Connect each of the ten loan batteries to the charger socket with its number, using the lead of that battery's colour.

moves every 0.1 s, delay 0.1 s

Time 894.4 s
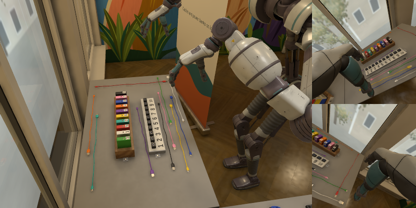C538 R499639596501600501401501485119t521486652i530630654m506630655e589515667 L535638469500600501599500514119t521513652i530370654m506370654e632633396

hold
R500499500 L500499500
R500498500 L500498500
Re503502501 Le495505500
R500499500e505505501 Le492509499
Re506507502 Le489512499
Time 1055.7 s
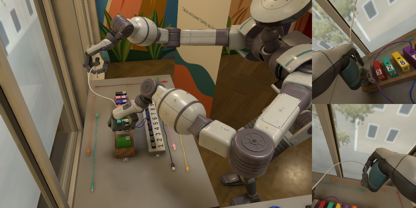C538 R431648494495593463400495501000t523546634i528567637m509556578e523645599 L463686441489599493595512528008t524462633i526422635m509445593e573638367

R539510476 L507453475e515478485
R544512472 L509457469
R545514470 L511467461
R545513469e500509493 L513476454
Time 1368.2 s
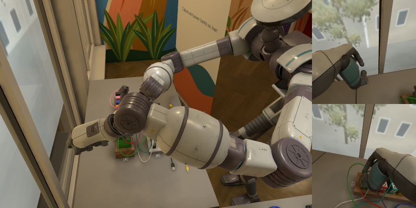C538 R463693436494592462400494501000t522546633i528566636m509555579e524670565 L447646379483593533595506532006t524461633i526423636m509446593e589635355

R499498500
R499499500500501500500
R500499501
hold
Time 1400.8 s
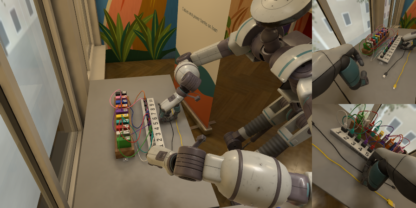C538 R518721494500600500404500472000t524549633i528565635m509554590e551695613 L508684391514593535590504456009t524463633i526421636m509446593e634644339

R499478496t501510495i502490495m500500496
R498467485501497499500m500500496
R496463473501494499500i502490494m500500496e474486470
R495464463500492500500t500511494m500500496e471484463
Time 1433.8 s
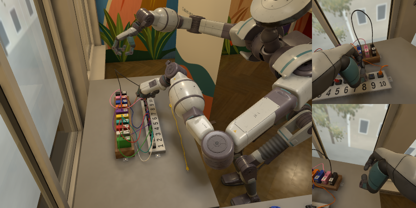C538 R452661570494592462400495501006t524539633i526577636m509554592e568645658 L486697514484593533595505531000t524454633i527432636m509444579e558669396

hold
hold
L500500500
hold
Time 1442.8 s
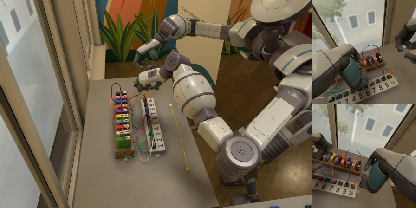C538 R489664531496597478400496498005t524540633i526576636m509554592e555647648 L490668488492592537599504509009t524463633i526420636m509446593e572654372

R538504458505499498500 L509499443501508499500e548494458
R538505459506499498500 L510501443500507499500e549492461
R538505458506499499500 L509500443500507500500e549491465
R538509459506499499500 L510501443500507500500e549492469
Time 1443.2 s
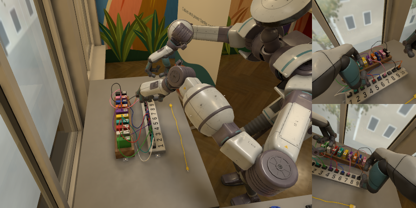C538 R506666514497599485400497497005t524540633i526576636m509554592e542649632 L495668464497592538600504498009t524463633i526420636m509446593e592651355

R536514460506499499500e469503454 L509500443500508500500e547490473
R533525464505498498500e474496460 L509500443500508499500e546489477
R528535469505499498500e479489468 L509501444500507499500e543489480
R521544477504499499500e486494476 L510501444500507499500e541490483
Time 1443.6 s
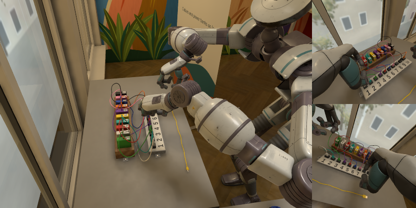C538 R520676499499600492400499495005t524540633i526576636m509554592e531648615 L499668440501592538599504487009t524463633i526420636m509446593e612647345

R514549484503499500500e493510482 L510500444500507500500e539490487
R510554489503499499500e499524487 L509501444500508500500e535491489
R508555491e503530489 L509503444500508500500e531491492
R507553492502500499500e504529491 L509510445500509499500e526494493
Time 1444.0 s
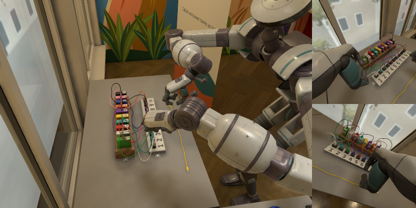C538 R525698493500600497400499494005t524540633i526576636m509554592e529656609 L503668416505592538597505476009t524463633i526420636m509446593e627643340

R507550492502500500500e503526491 L509518448500510499500
R505541493502499500500 L507527454500511499500
R504531495 L505533461500511500500
R502517498 L504532472500510500500
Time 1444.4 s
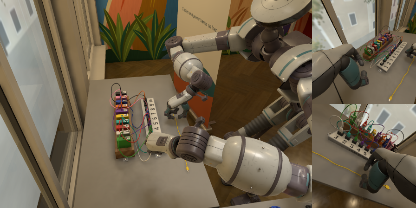C538 R527716491500600500400500493005t524540633i526576636m509554592e531665605 L507679396511592537592504462009t524463633i526420636m509446593e634643339

R501506500500500500500 L503527481500507500500
L502515491499504500500
R500499500 L500505498
hold
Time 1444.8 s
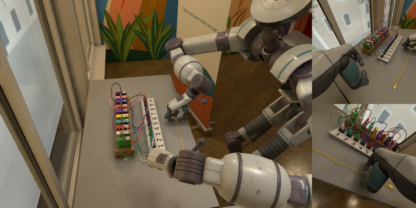C538 R528718491500600500400500493005t524540633i526576636m509554592e531666605 L508686391513592536589505456009t524463633i526420636m509446593e634645339

hold
L500500500
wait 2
R500499499
hold
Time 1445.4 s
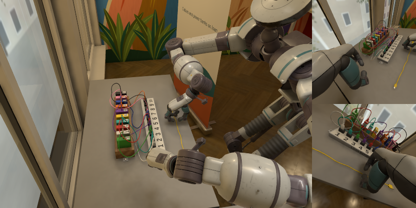C538 R528717490500600500400500493005t524540633i526576636m509554592e531666605 L508686391513592536590504456009t524463633i526420636m509446593e634645339

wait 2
R500501500
R499503501
R498505501
R498506500
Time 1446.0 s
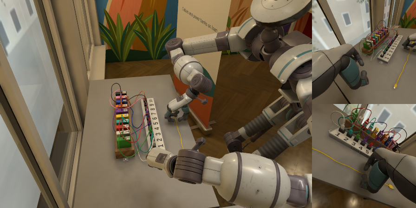C538 R527718490500600500400500493005t524540633i526576636m509554592e531667605 L508686391513592536590504456009t524463633i526420636m509446593e634645339

R499506500
R500506500
R500506500e500500500
R500506500e500499500
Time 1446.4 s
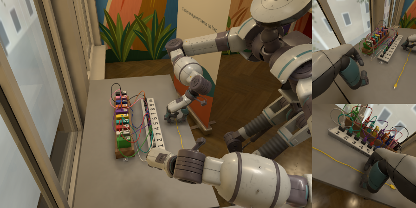C538 R527721490500600500400500493005t524540633i526576635m509554592e532667606 L508686391513592536590504456009t524463633i526420636m509446593e634645339

R500499500e501502500
R501499500i500501501e501503500
hold
hold
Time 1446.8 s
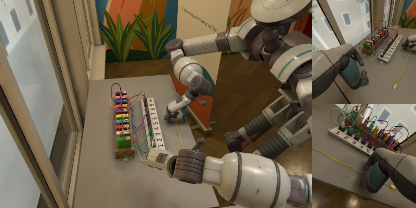C538 R527720490500600500400500493005t524540633i527576635m509554592e532668606 L508686391513592536590504456009t524463633i526420636m509446593e634645339

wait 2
Rt500503500i500497500
Rt500505500i500495500
hold
Rt500504500i501495500
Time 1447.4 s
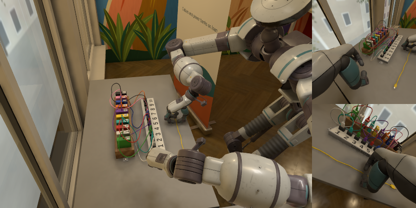C538 R527720490500600500400500493000t524543633i527573635m509554592e532668606 L508686391513592536590504456009t524463633i526420636m509446593e634645339

Rt500503500i501495500
Rt500503500i501495500
Rt500503500i500495500
Rt500504500i500496500
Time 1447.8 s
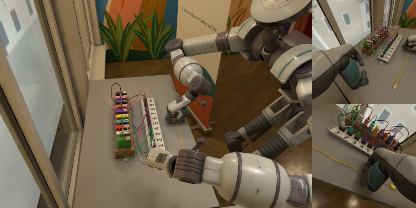C538 R527720490500600500400500493000t524547633i528567635m509554592e532668606 L508686391513592536590504456009t524463633i526420636m509446593e634645339

R500501500t500504500i501496499
Rt500504500i501496499
Rt500500499i500499499
Rt500502498i500497498m500500499
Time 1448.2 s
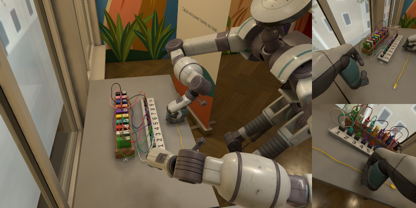C538 R527720490500600500400500493000t524549634i528565636m509554592e532668606 L508686391513592536590504456009t524463633i526420636m509446593e634645339

Rt500504497i500495497m500499496
R500496500t500507497i501493497
R500484498t501510495i502491495m500500496
R500473491500498500500i502490495m500500496
R499465480501494500500m500500496e485480481
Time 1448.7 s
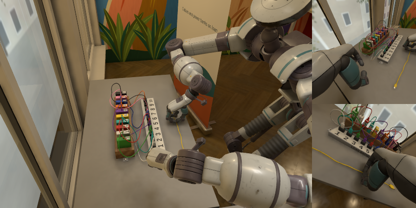C538 R527716490500600500400500493000t525549634i528565636m509553588e531666604 L508686391513592536590504456009t524463633i526420636m509446593e634645339

R499463469501490500500m500500496e482478473
R498464460500487500500t501511494m500500496e483479468
R498468456500486500500m500500496e484481466
R498467455500486500500i502490494m500500497e485480465
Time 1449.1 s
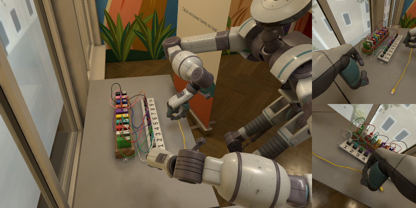C538 R526701476500600500403500478000t525549634i528565636m509554583e523657591 L508686391513592536590504456009t524463633i526420636m509446593e634646339

R498467455500486500500m500501497e487480465
R498467455499486500500e490480465
R498468455499486500500m500502498e491480467
R498467455499486500500e492479468
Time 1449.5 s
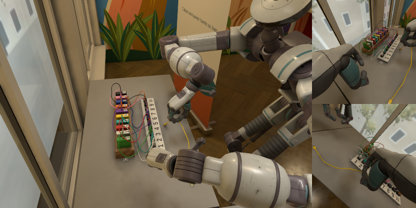C538 R526687457500600501409500458000t526549634i530564636m509554579e518648575 L508686391513592536590504456009t524463633i526420636m509446593e634646339

R498468456499486500500
R497467456499486500500
R497466457499486500500
R498463460499486500500e498478470
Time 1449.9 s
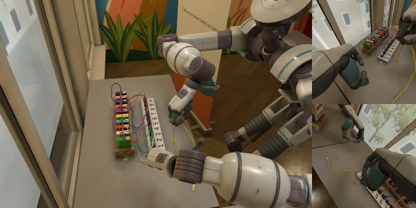C538 R525673438500600501420500440000t526549634i530564636m509556578e516640561 L508686391513592536590504456009t524463633i526420636m509446593e634646339

R499458466499486500500e499474474
R499452473499487500500e499474481
R499450482499488500500e500475485
R499449490499489500500e501475490
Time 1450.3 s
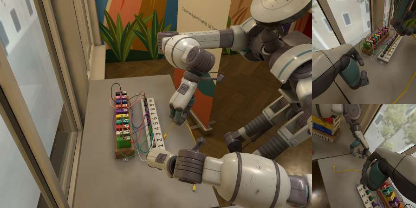C538 R524655424500600501433500425000t526549634i530564636m509556578e516628551 L508686391513592536590504456009t524463633i526420636m509446593e634646339

R496453496499492500500e501476495
R490461499
R485468498500499500500 L500501502
R482469497 L499499505
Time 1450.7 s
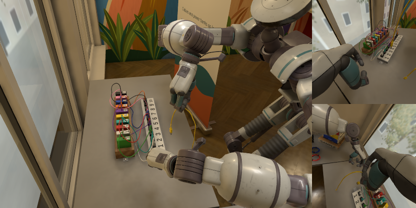C538 R522636422500600500441500419000t526549634i530564636m509556578e517619549 L508686391513592536590504456009t524463633i526420636m509446593e634646339

R483471497 L499500509
R483472498 L498499511
R483474498 L498499511
R482476498e502484496 L499499509e497501501
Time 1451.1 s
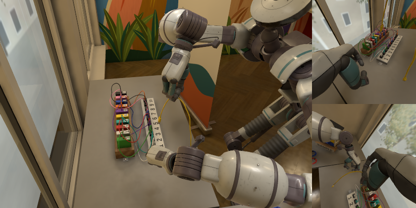C538 R514624421500600500441500419000t526549634i530564636m509556578e517613546 L507686395513592536590504456009t524463633i526420636m509446593e632646340

R483478498 L499500508e499499500
R484479497 L499500507e498499500
R487485498 L500500505e497503501
R493491499 Le500501500
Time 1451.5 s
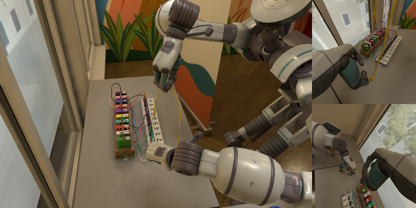C538 R507615420500600500441500419000t526549634i530564636m509556578e519607544 L507686398513592536590504456009t524463633i526420636m509446593e632647340

L500500501
hold
hold
hold
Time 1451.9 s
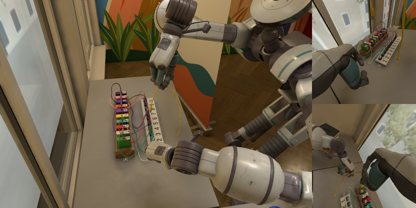C538 R506614420500600500441500419000t526549634i530564636m509556578e519607544 L507685399513592536590504456009t524463633i526420636m509446593e632646340

hold
hold
hold
hold
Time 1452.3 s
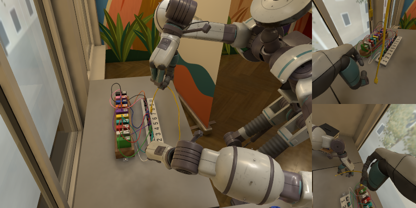C538 R506614420500600500441500419000t526549634i530564636m509556578e519607544 L507686399513592536590504456009t524463633i526420636m509446593e632646340

hold
hold
hold
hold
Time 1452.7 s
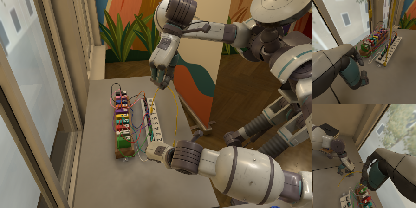C538 R506614420500600500441500419000t526549634i530564636m509556578e519607544 L507686399513592536590504456009t524463633i526420636m509446593e632646340

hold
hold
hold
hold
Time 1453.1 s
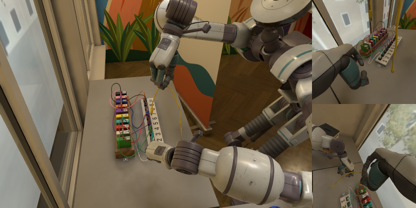C538 R506614420500600500441500419000t526549634i530564636m509556578e519607544 L507686399513592536590504456009t524463633i526420636m509446593e632646340

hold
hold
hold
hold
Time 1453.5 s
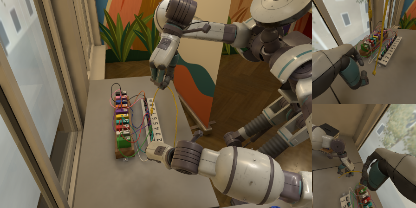C538 R506614420500600500441500419000t526549634i530564636m509556578e519607544 L507686399513592536590504456009t524463633i526420636m509446593e632646340

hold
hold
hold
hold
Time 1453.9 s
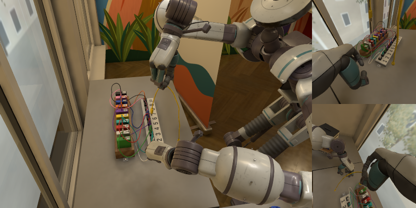C538 R506614420500600500441500419000t526549634i530564636m509556578e519607544 L507686399513592536590504456009t524463633i526420636m509446593e632646340

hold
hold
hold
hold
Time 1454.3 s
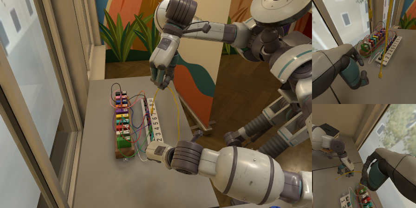C538 R506614420500600500441500419000t526549634i530564636m509556578e519607544 L507686399513592536590504456009t524463633i526420636m509446593e632646340

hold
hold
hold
L500500502500504500500
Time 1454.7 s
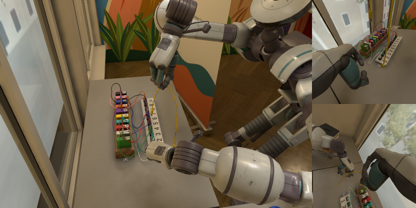C538 R506614420500600500441500419000t526549634i530564636m509556578e519607544 L507686399513592536590504456009t524463633i526420636m509446593e632646340

L501500505499509500500
R499500500 L501499507499513501500
L501499508499515501500
L501499510499517501500
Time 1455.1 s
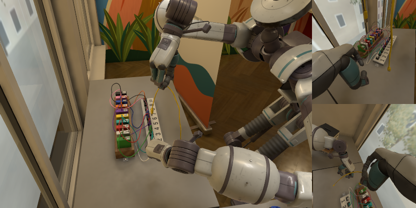C538 R506614420500600500441500419000t526549634i530564636m509556578e519607544 L508685401517593533582505443009t524463633i526420636m509446593e626649341

L501500511499518501500
L501500511499519501500
L501499511499519501500
L502499511499518501500
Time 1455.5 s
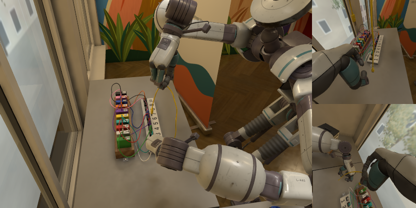C538 R506614420500600500441500419000t526549634i530564636m509556578e519607544 L508685405523594526564505424009t524463633i526420636m509446593e617653345

L503499510499516501500
L508500510499513500500e490500504
L513500509499510500500
L516501507500506500500
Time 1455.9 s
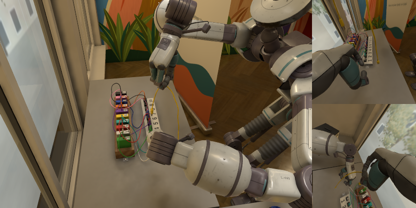C538 R506614420500600500441500419000t526549634i530564636m509556578e519607544 L511685409527594519546505411009t524463633i526420636m509446593e612653346

L516501505
L510500502
L503500501
hold
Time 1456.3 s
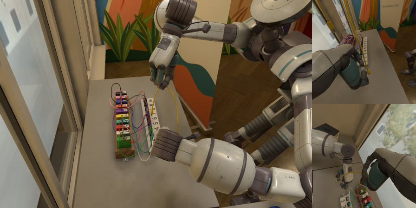C538 R506614420500600500441500419000t526549634i530564636m509556578e519607544 L516685411527595518543505410009t524463633i526420636m509446593e615653345

hold
hold
hold
L506500499
